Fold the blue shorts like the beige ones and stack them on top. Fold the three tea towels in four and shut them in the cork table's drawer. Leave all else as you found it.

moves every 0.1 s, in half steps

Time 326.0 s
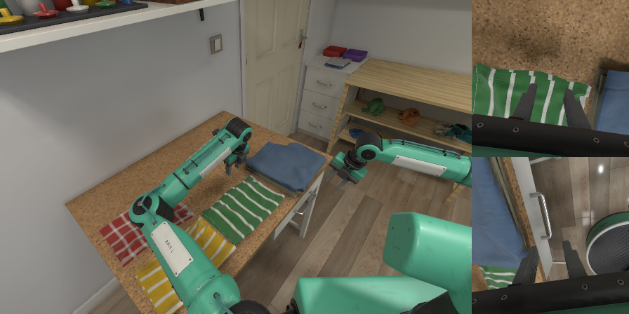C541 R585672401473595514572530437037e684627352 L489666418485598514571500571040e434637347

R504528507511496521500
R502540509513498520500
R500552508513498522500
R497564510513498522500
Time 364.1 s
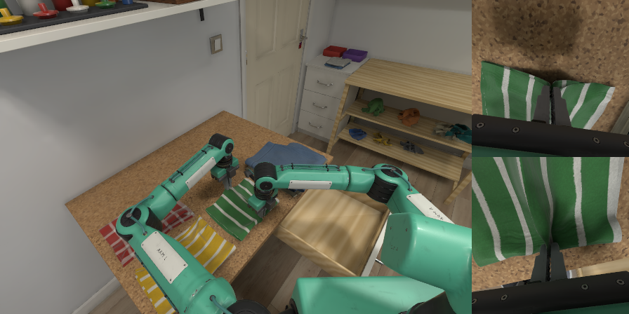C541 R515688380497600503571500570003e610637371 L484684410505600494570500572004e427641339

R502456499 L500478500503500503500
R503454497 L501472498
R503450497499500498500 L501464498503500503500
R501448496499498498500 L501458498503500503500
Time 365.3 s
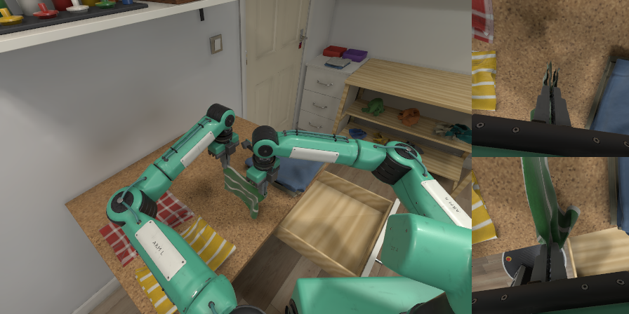C541 R515654379500600501570499572003e607615369 L484653410500600500570500571004e428622340

L502500501
hold
hold
hold
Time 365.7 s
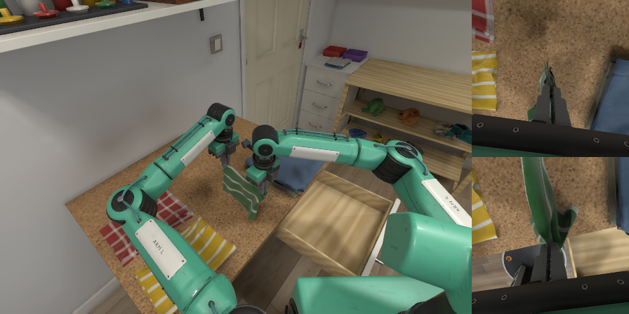C541 R515654379500600500570500572003e607614369 L484653410500600500570500571004e428621341

hold
hold
hold
L501498498
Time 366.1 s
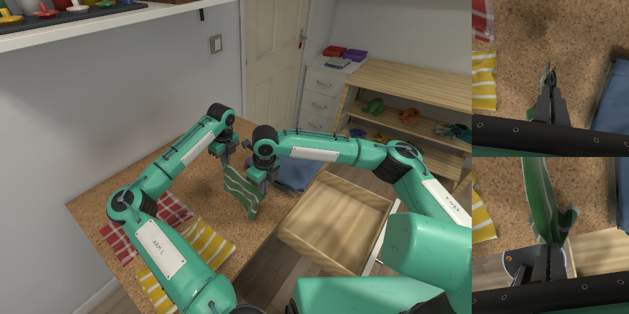C541 R515654379500600500570500572003e607614369 L484653410500600500570500571004e428621341

hold
hold
hold
hold
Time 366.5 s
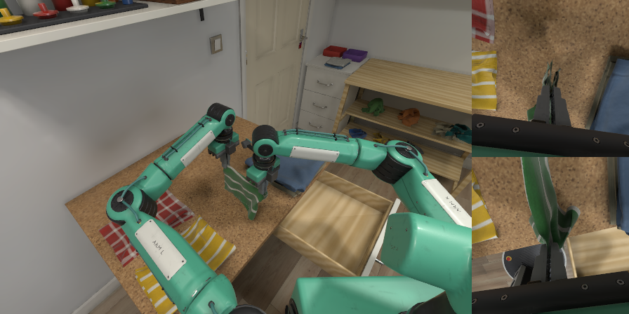C541 R515654379500600500570500572003e607614369 L484653410500600500570500571004e428621341

hold
hold
hold
hold
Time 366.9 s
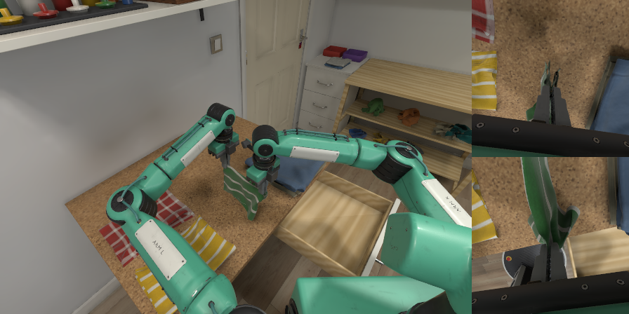C541 R515654379500600500570500572003e607614369 L484653410500600500570500571004e428621341

hold
hold
hold
hold
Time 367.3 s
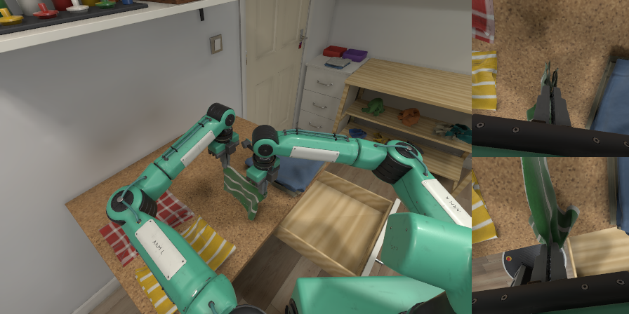C541 R515654379500600500570500572003e607614369 L484653410500600500570500571004e428621341

hold
hold
hold
hold
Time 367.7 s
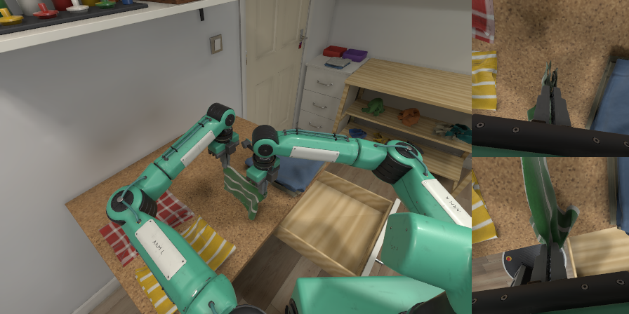C541 R515654379500600500570500572003e607614369 L484653410500600500570500571004e428621341

hold
hold
hold
hold
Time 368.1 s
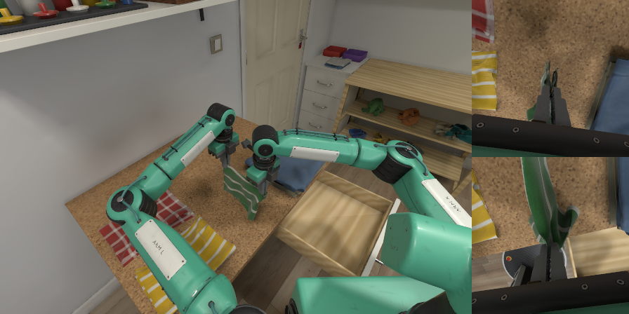C541 R515654379500600500570500572003e607614369 L484653410500600500570500571004e428621341

hold
hold
hold
hold
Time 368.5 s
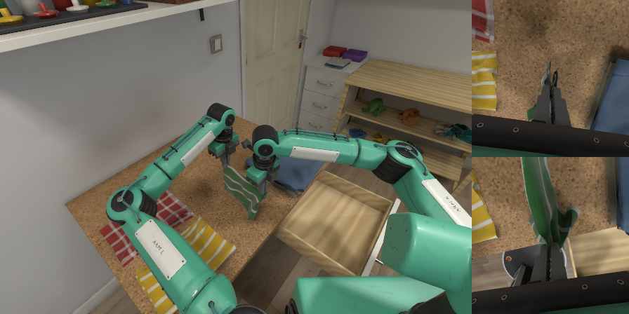C541 R515654379500600500570500572003e607614369 L484653410500600500570500571004e428621341

hold
R528498480 L526498480502498501500
R553500462 L551498462
R568498456502500499500 L565498457504500501500
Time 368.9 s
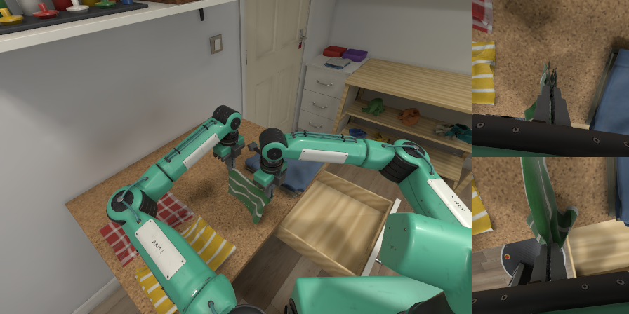C541 R520654376500600501570499572003e613615370 L489653406500600500569500572004e428622341

R567500458 L566498460502500499500
R565502463501498498500 L564500463502498499500
R566502468501498498500e562494500 L563502467
R568500470501500496500e562470494 L566502470502498499500
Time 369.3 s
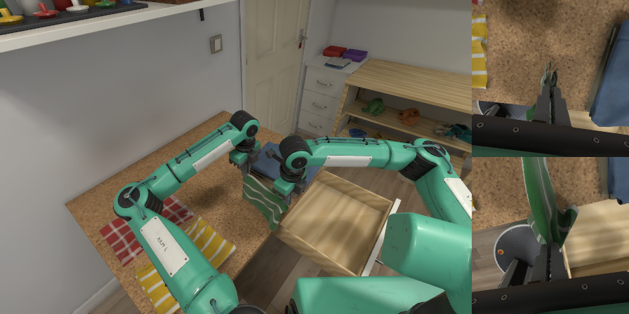C541 R536655368501600503569497572003e626615371 L504654398501600502569498572004e431622344

R568500470e565468490 L567500472
R565502474501498498500e560486491 L565500474504498499500e529492524
R566504476501498498500 L564502478e531490525
R565502480 L563502479
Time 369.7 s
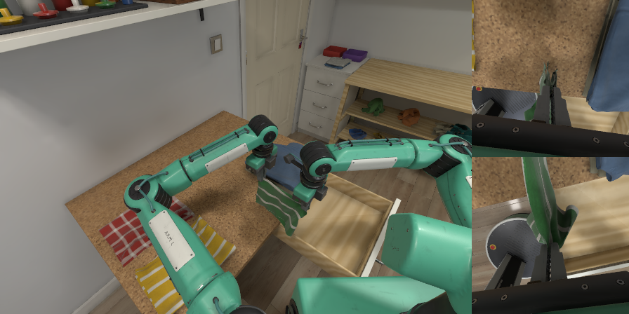C541 R550656363502600504569496573003e640611369 L518654393502600504569496573004e436620348

R565502482501500498500 L563502481502500499500
R566504484503500495500 L566504486505498497500
R568504487506500493500 L567504489507498498500
R573504490506498493500 L572504492509498496500
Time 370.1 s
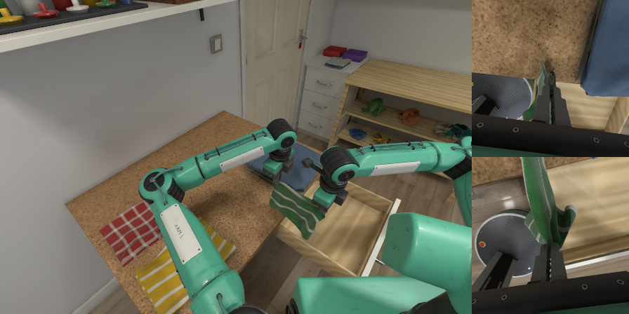C541 R564657360505600507568491573003e652611366 L532656390504600507568492573004e444620354

R578504494506498493500 L576504495509498496500
R579506498506500493500 L579506500509498496500
R581508501504500493500e570500469 L580508502507498496500e556496531
R580508504504500493500e572482461 L578508508508498494500
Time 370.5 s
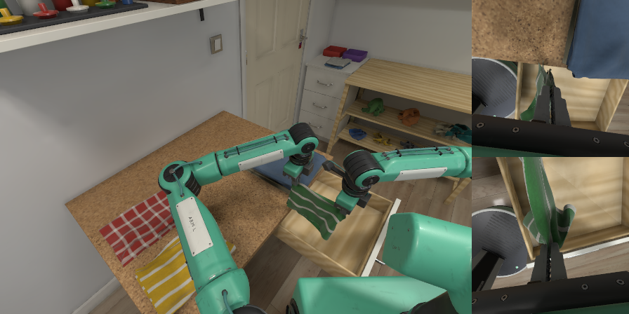C541 R581659361510599511567485573003e667612361 L549657390507599513567486573004e455620361

R578508510506500493500e571478457 L577508512510498494500
R573508515506500493500e564494461 L575510516510498494500
R570510518506498493500e557510465 L569510520509500496500
R562512525506498493500e549514470 L561510527509500496500
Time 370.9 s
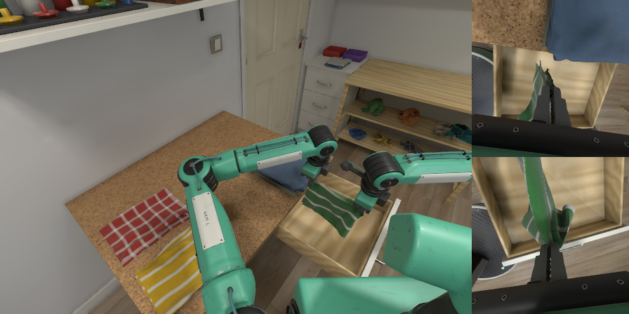C541 R597661365514598516566479572003e681610352 L564660394510598518566479572004e468620366

R557512527506500493500 L554512529508498494500
R550512530508500494500 L549514534508498494500
R545514533508500494500 L544514536510498494500
R542516536506500493500 L544516536510498494500
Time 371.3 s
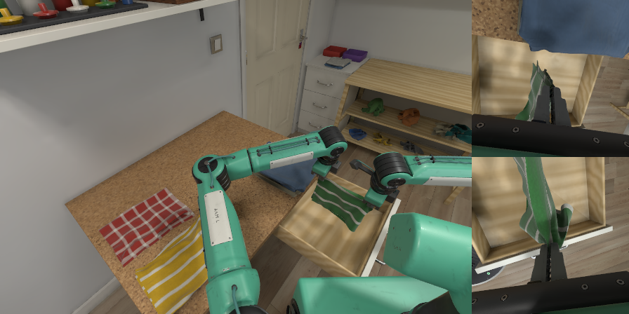C541 R608664372518596520565473571003e689613346 L575663401514596524565473571004e477622369

R544518536506500491500 L542518538508498494500
R544520536508500492500 L541520540508498492500
R542520538508500494500 L541522540508498492500
R541522540508498494500 L541524540508500494500
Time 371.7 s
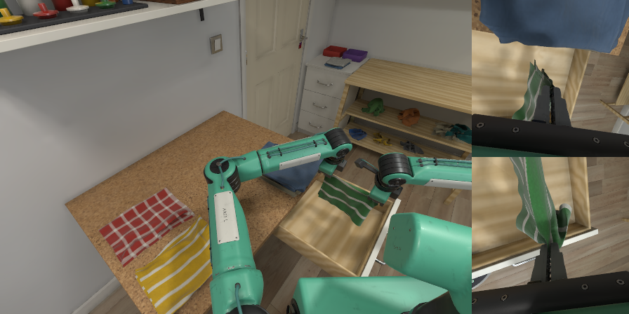C541 R617669380522594525563466570003e694616342 L585668410519594528563466570004e484626371

R541526540508498494500 L541526542510500494500
R543528540508500494500e514510485 L541528542510498494500e538516504
R541526542508500492500e514508487 L541528542508498494500e538516506
R540528544508500492500 L540528544508498492500
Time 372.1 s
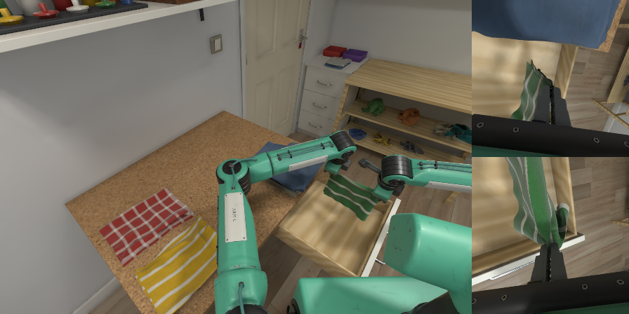C541 R627675389527591531561459568003e698619339 L594674418523592533561460569004e493629372

R540530544508500494500 L540530546510498492500
R540532546508500494500 L538532545510498494500
R539530541508498494500 L536530543508500494500
R522518526 L522518526505500495500
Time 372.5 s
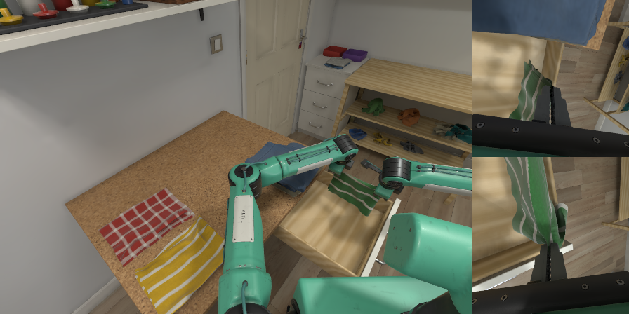C541 R636682399530589535558454567003e701623336 L602681428527589538559454567004e501634372

hold
hold
L496496501
hold
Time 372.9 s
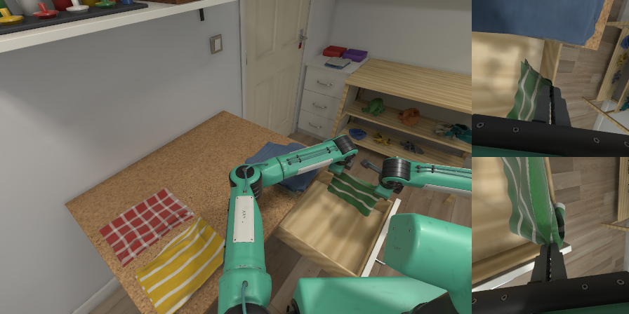C541 R636682399530588535558453567003e701623336 L602681428527588538558453566004e502635372

hold
hold
hold
hold
